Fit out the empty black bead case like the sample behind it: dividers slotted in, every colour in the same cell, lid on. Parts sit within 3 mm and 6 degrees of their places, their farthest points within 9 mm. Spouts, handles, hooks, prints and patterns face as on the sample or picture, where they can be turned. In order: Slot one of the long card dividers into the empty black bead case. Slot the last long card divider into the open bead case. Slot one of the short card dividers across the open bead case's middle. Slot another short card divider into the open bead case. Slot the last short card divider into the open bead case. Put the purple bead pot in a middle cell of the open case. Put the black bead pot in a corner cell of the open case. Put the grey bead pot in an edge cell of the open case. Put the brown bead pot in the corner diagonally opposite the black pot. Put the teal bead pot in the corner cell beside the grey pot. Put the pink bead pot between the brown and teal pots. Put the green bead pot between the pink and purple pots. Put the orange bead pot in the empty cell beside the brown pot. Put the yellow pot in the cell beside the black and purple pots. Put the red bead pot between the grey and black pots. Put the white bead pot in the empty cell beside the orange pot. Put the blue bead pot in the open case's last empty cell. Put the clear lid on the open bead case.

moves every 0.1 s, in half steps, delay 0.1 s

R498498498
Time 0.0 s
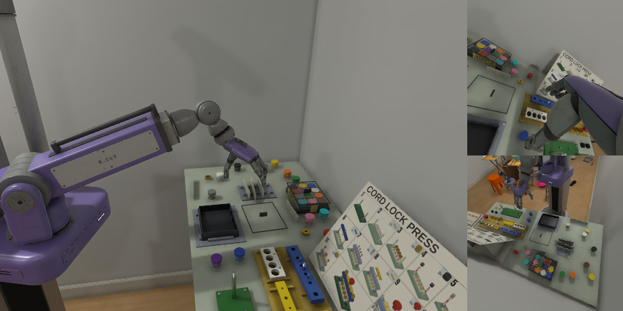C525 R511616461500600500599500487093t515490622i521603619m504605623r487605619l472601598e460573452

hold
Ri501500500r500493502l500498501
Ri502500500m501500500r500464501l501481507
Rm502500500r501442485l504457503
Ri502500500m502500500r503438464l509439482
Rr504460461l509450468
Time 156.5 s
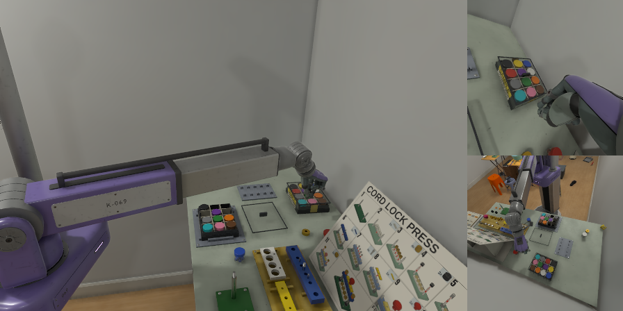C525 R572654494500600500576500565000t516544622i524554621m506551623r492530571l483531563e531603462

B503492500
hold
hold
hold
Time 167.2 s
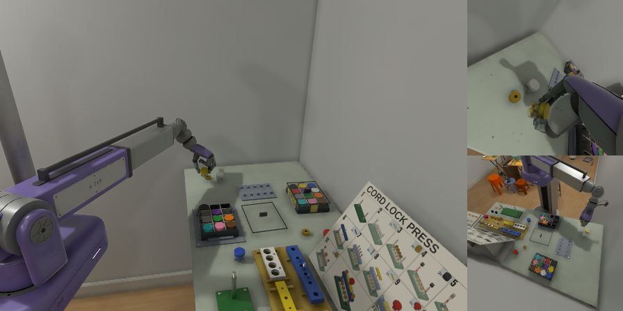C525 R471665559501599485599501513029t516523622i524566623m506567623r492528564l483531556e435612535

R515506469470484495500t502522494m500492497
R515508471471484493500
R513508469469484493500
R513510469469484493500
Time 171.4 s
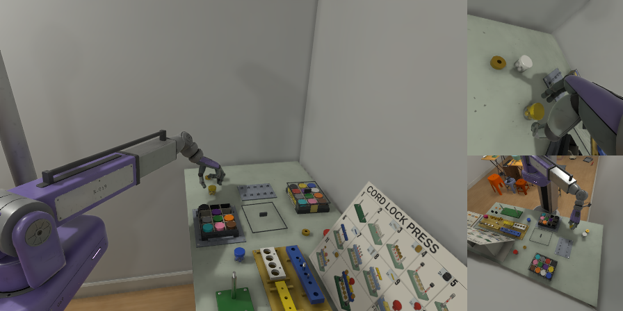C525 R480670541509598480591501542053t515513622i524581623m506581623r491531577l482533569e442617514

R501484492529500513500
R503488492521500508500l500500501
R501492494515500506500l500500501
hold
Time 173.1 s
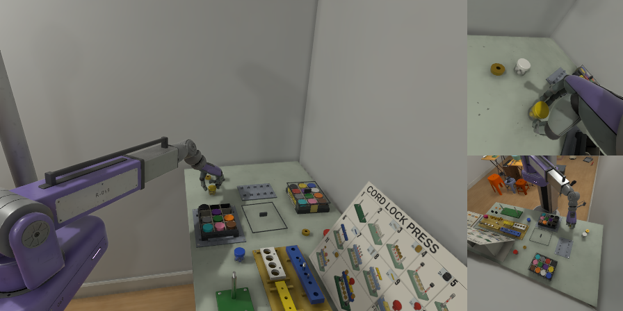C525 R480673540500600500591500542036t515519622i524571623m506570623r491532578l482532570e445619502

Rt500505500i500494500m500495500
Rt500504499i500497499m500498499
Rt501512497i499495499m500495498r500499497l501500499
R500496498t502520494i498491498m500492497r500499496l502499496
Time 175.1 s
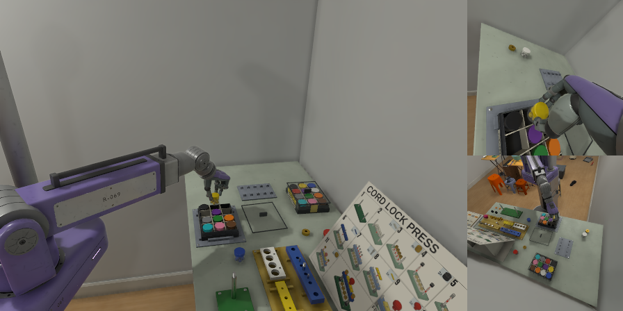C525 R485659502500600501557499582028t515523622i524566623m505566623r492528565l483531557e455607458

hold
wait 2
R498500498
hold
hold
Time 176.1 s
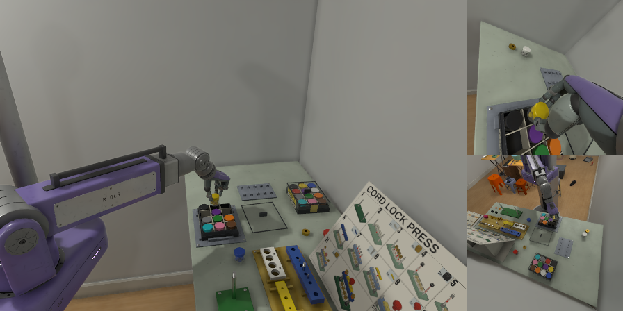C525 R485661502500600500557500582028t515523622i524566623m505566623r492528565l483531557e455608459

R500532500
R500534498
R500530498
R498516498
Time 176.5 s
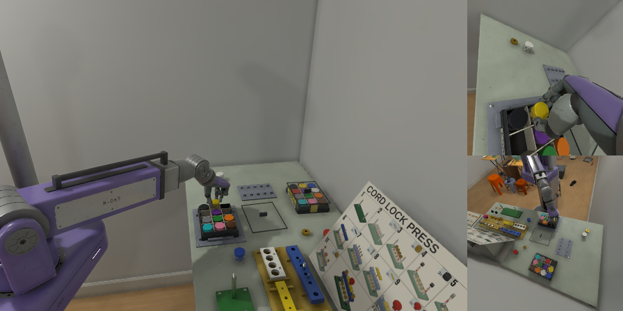C525 R485667503501600500557500582028t515523622i524566623m505566623r492528565l483531557e455613459

hold
R500498498
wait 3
Rt500511498i499494499m500495499
R498500498t499500500i500501500m500501500r500500501
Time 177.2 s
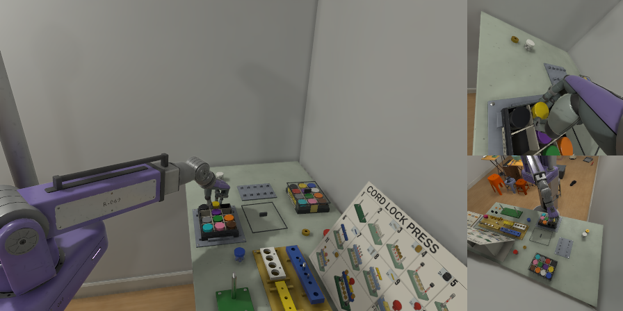C525 R485669502501600500557500582028t515523622i524566623m505566623r492528565l483531557e455615459

Rt500499500r500500501
Ri500501500r500500499
R500500500t501499500m500500499r500500499
Rt501499500i500501500m500501500
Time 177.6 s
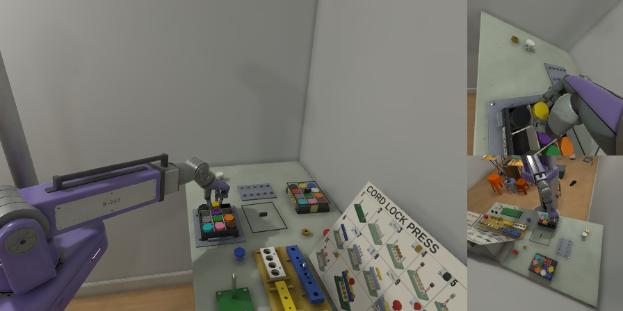C525 R485669502501600500557500582032t515521622i524568623m505568623r492528566l483531557e455615459

R500498498t501495500i500505500m500505500r500500501
R500494498t501492500i500510500m500510500r500500503l500499505
R504480496t501488499i500512500m500512500r499502509l500501509
R511466493502504500500t500493500m501509500l500500506
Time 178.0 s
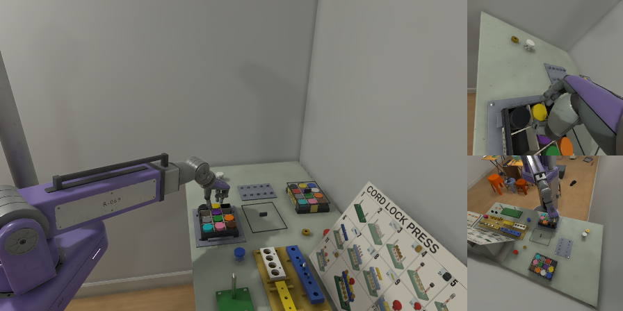C525 R485669502501600500557500582044t515516622i524575623m505575623r492528568l483530559e455615459

R528468487502510500500t499499500l500501504
R548478481500514500500r500501503l500500502
R575488472500522500500r500501503l500500502
R594494466500528500500t500501500i499500500l499502506
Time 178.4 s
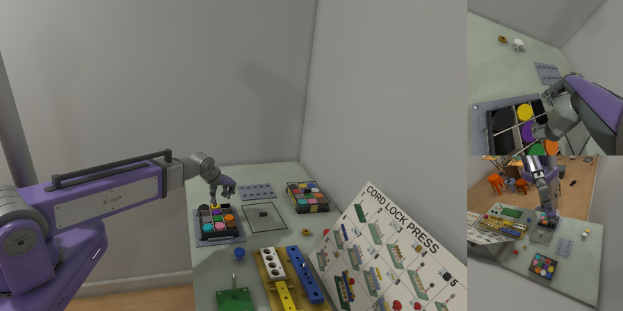C525 R493663500501600500563499577054t515513622i524581623m506581623r491530576l483531565e459611458

R605496461500532500500
R607496459500532500500
R607496459500534500500
R609496459498534498500
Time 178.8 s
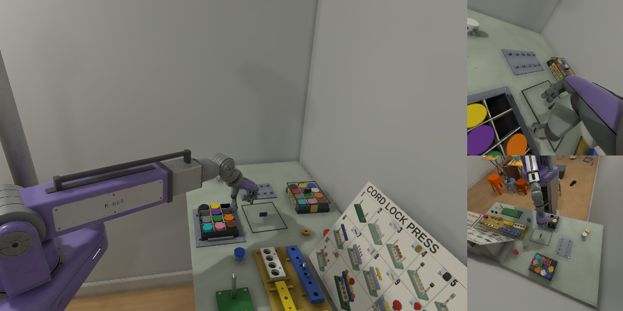C525 R512663493500600500577500564053t515513622i523581623m506581623r491531578l482532570e473610456

R609498461498534498500
R607498461500532498500
R609498459500534498500
R607500459500532498500
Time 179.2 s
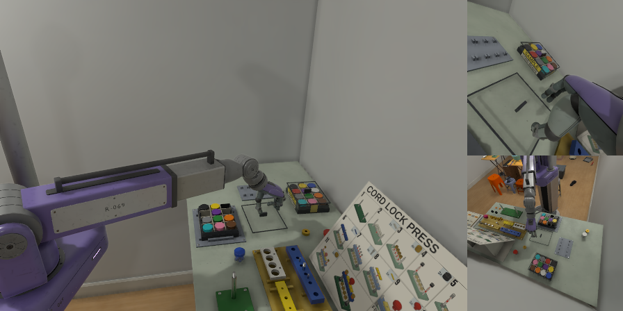C525 R537662484500600500591500541053t515513622i523581623m506581623r491531578l481533570e490610455

R609502459500534498500
R609504459500534498500
R607506461500534500500
R605508461498532500500
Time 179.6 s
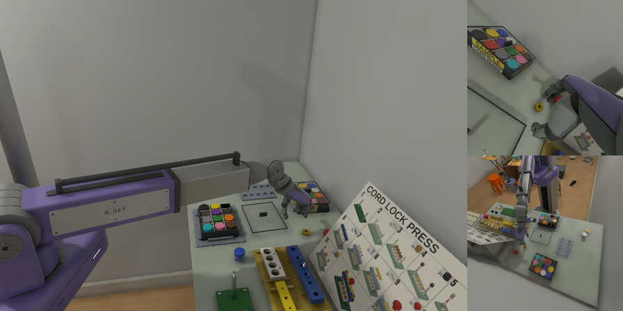C525 R560663476500600501598500518053t515513622i523581623m506581623r491531578l481533570e509611454

R603510461498530498500
R594510466500528498500
R573512472500524498500
R548512481500516498500
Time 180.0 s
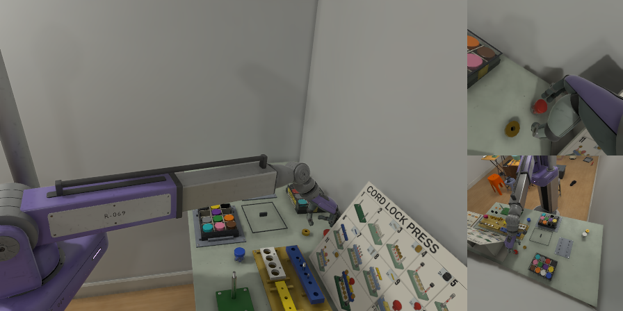C525 R581666468499600500600501497053t515513622i523581623m506581623r491531578l481533570e528613454

R523506490500508498500
hold
hold
hold
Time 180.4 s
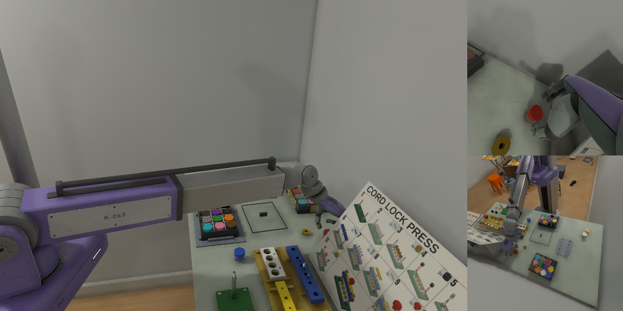C525 R585668467500600501600500491053t515513622i523581623m506581623r491531578l481533570e535615454

hold
hold
hold
R498496500
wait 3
R496508498t500504500i500499500m500497500
R496522498t500505500i500498500m500495500
R498528498m500495500
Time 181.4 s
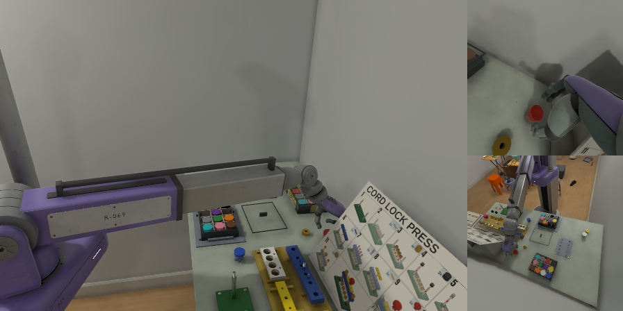C525 R585668467500600500600500491052t515514622i523581623m506581623r491531578l481533570e534615454

R498524498i500498500m500495500
R498512498i500498500m500495500
Rt500501500i500498500m500495500
Rt500502500i500498500m500495500
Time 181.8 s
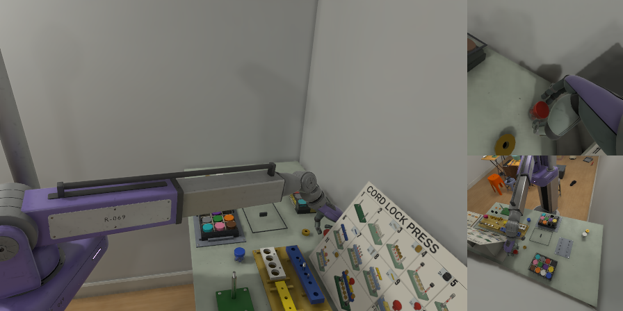C525 R585673467500600500600500491044t515518622i523579623m506575623r491531578l481533570e534620454

Rt500502500i500496500m500495500
Rt500504500i500494500m500495500
Rt500505500i500493500m500495500
Rt500505500i500493500m500495500
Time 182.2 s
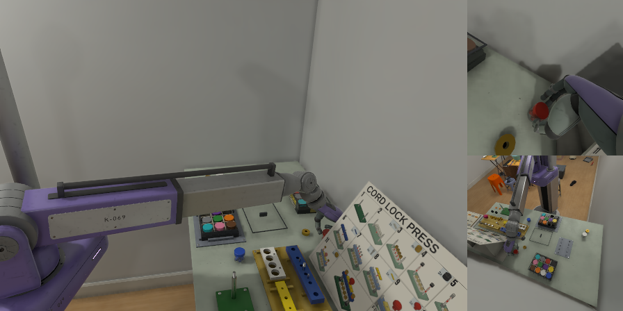C525 R585673467500600500600500491036t515520622i523575623m506568623r491531578l481533570e534620454

Rt500500499i500493500m500500499
Ri500493500
R498494500i500493499m500500499
R494478499t500507499i500496499m500497499l501500500
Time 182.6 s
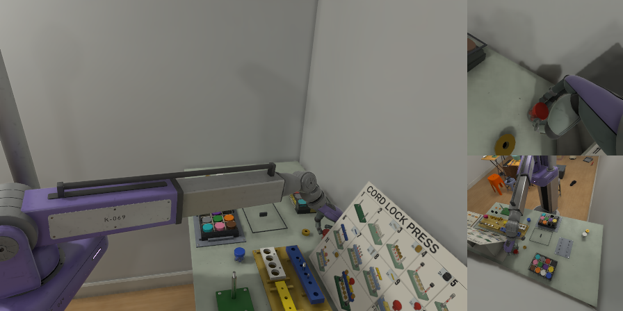C525 R585673467500600500600500491032t515520622i523567623m506567623r491531578l481533570e534620454

R488458501500502500500t501516497i499495499m500493499r500499497l501499498
R472440503500504500500t502524494i499492498m499490497r500499496l502499496
R455432507500506500500i499490498r500499496
R438440512500508500500t502514496i499491498m500493497r500499496l502500496
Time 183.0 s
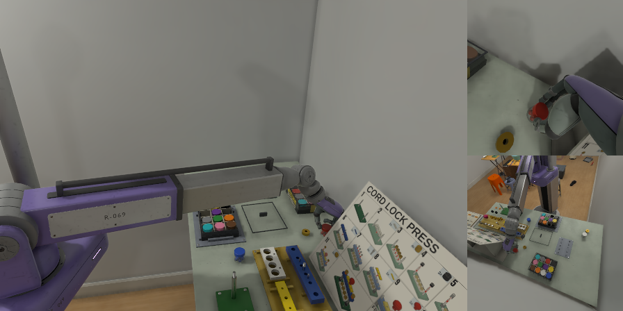C525 R583666467500600500599500490029t515522622i524566623m506566623r491530576l482532568e532614455

R424460516500510500500t502515496m500492497r500499496l501499496
R410478518500512500500t502517496i498489498m500491497r500499496
R395486521500514500500t502519495r500499496l501499496
R391488523500514502500t502520494i498488497m500491496r500499496l501500496
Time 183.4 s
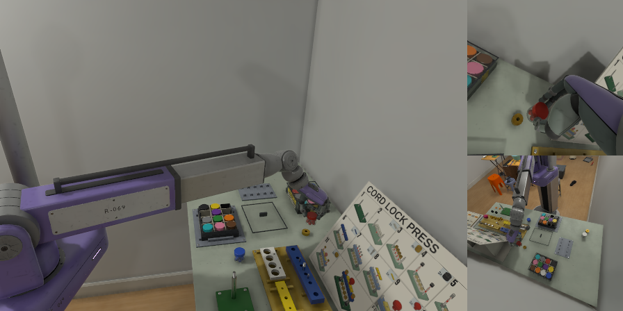C525 R568658471501600501599500483028t515522622i524566623m506566622r492529572l483531563e517606459

R389490522500516502500r500499496
R389494522500516502500r500499496l500500497
R389496522500516502500m500491497r500500496
R389496522500514502500
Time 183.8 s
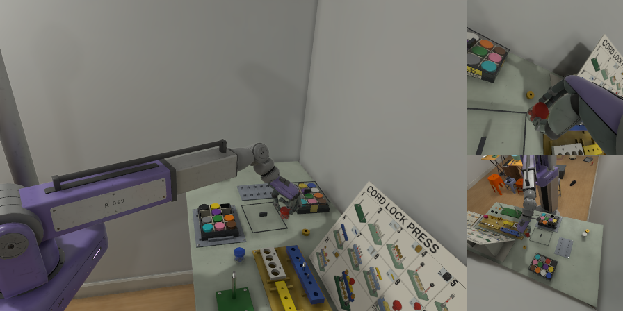C525 R545656475501600500596500472028t515522622i524566623m506565622r492528568l484531559e497605464

R389498524500514502500
R389500524498516502500r500500497
R389502522500516502500
R389504522500514502500
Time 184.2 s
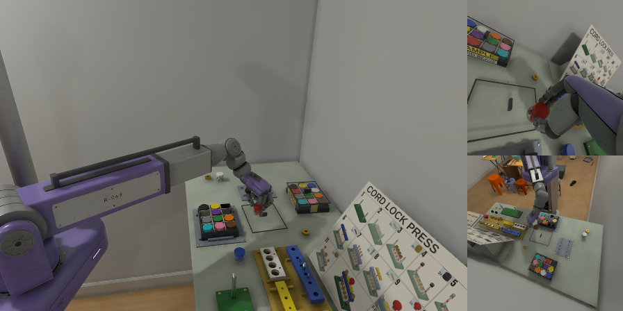C525 R525655480500600500593500464028t515523622i524566623m506565622r492528566l483530557e477604470

R391508523500514502500
R391510525500516502500
R391508523500516502500
R395508523500514502500
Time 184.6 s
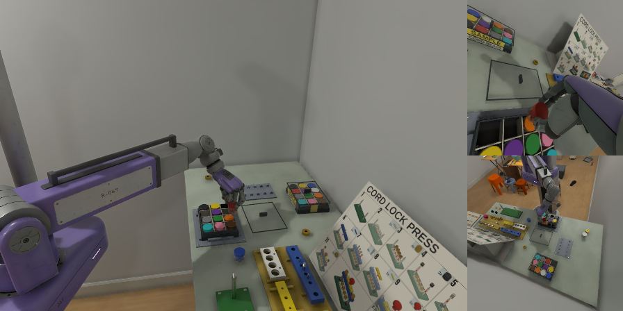C525 R500657485501600500588499452028t515523622i524566623m506565622r492528565l483530557e458606475

R403508520500512502500
R424506516500510502500
R445504510500508502500
R471504507
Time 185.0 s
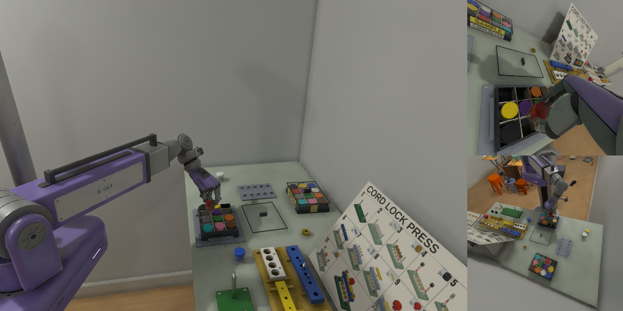C525 R482658489501600500584499445028t515523622i524566623m506565622r492528565l483530557e442607480

Rt502514496i498492498m500493497r500501498l501501500
hold
hold
R500498498m500494498
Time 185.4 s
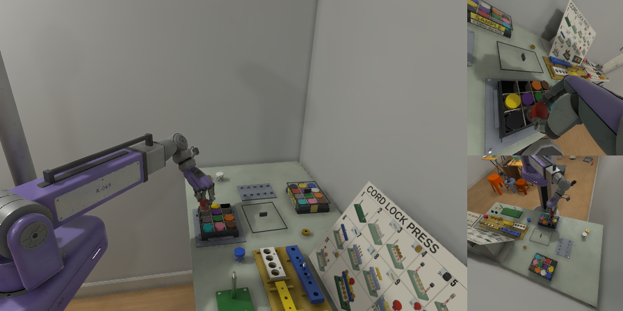C525 R476659490500600500582500443028t516522622i524566623m506565622r492528564l483531556e439607481

hold
hold
R502498498
hold
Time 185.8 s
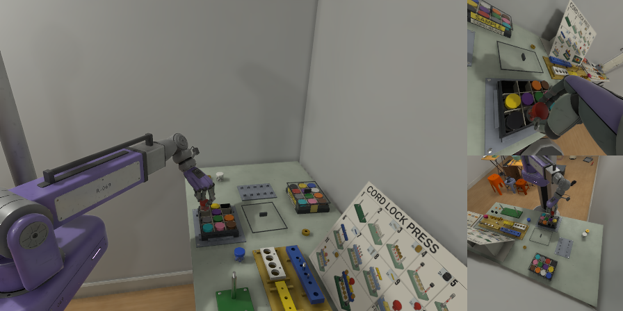C525 R477659490500600500582500443029t516522622i524566623m507565622r492529564l483531556e439607481

hold
R500500498
hold
R500504496
R501510494498500500500
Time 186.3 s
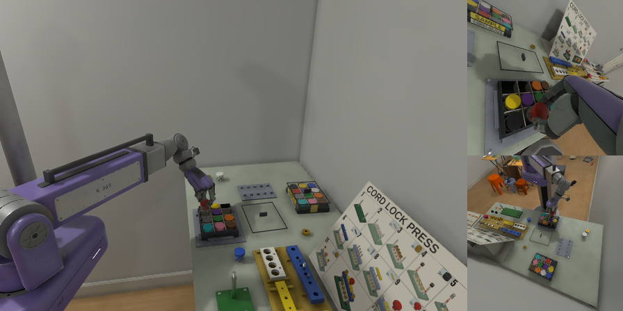C525 R477659490500600500582500443029t516522622i524566623m507565622r492529564l483531556e440607481

R503520494496500500500
R502528496
R500530498
R498528498
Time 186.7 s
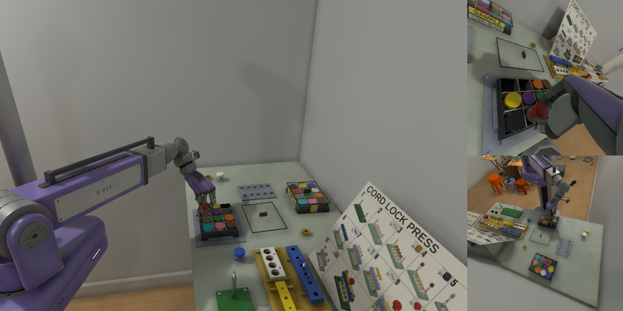C525 R477663490500600498582499443029t516522622i524566623m507565622r492529564l483531556e440611481

R500522498
R500510498
hold
hold
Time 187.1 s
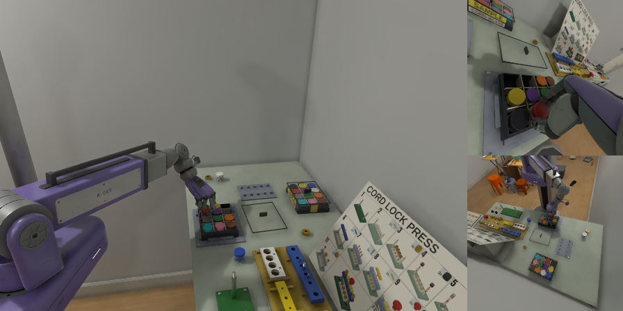C525 R477668490500600498582499443029t516522622i524566623m507565622r492529564l483531556e440615481

Rt500515497m500493498
Rt500507499i499496499m500496499r500500499
R500500498t501500500i500499500m500500499r500500501l499500500
R500502498t501500500i500501500m500501500r499500500l499500500
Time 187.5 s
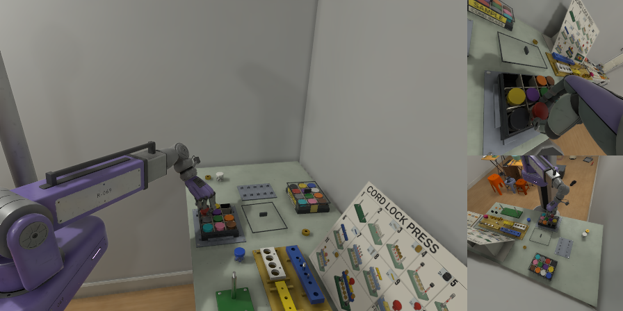C525 R477668490500600498582499443029t515521622i524566623m507565622r492529564l483531556e440615481

Rt500500499i500501500m500501500r500500499l501500500
Rt500500499i500501500m500501500r500500499l501500500
Rt500499500i500501500m500502500
R500496498t500495500i500505500m500506500r500500501l500500501
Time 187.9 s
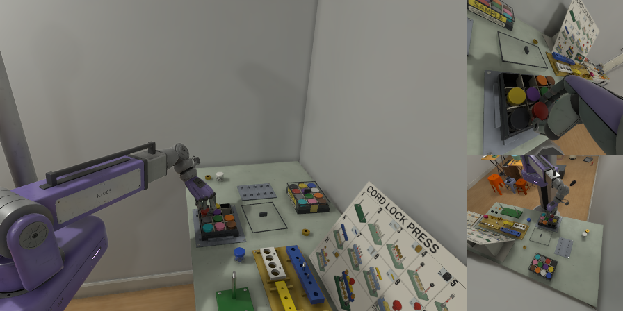C525 R477669490500600498582499443033t516520622i524568623m507567622r492529564l483531556e440615481

Rt499492500i500511500m500512500r500501507l500500506
R500486500t499492500i500512500m500513500r499501506l499500510
R500472504t499496500i500509500l500499508
R502468518500494500500r499501503l499501506
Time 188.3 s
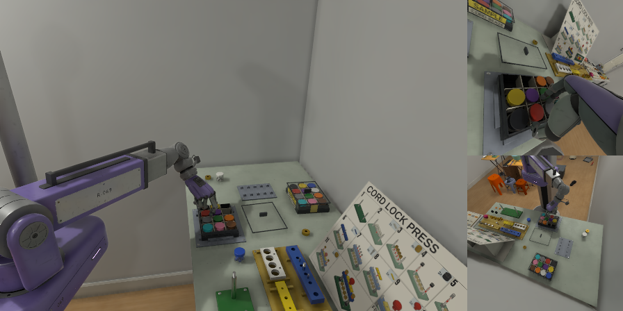C525 R477667490500600498582499443049t515513622i524577623m507577622r492529570l483531561e440614481

R506474539500488500500t500502500r500501503l500502504
R509486563500482500500r500501503l500502504
R511494588500476500500t500501500r500501503
R513498602502470500500r500501503
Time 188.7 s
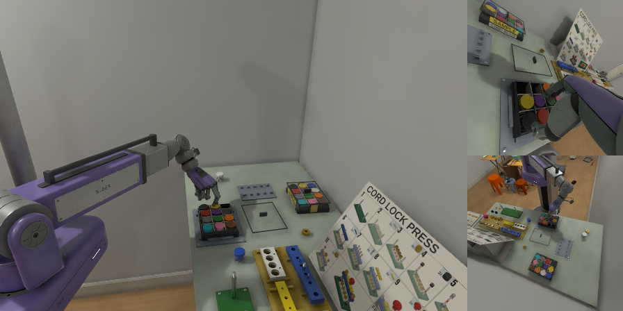C525 R479662500500600497587499451053t515514622i524581623m507582622r492531575l482532567e441610487

R512500610502468500500l500500502
R514500612502468500500r500500502
R514500612502468500500l500500502
R514500612504468500500
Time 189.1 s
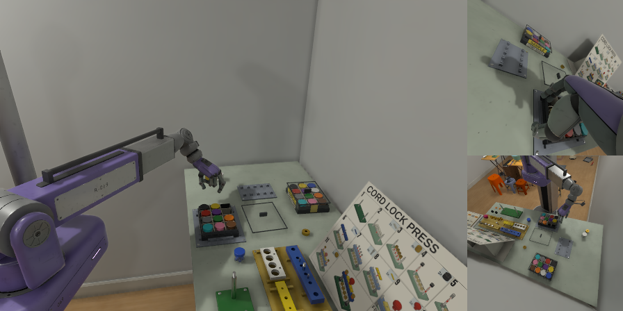C525 R482663523500600497596499472053t515514622i524581623m507582622r492531578l482532569e442611503

R514502610504468500500
R514504610504468500500
R514506612502468500500
R514508610502468500500
